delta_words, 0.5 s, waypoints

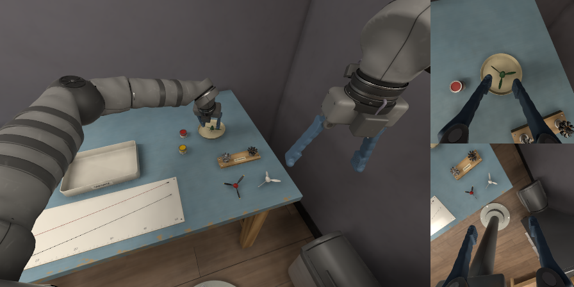R 230 319 246, 0 100 0, 99 0 -10, 124. L -20 552 635, 7 90 44, 99 1 -17, 50. Camera 626, 0 73 68, 100 0 0

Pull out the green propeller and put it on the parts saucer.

R right 0 L left 4 up 73 near 22 tipaway 0
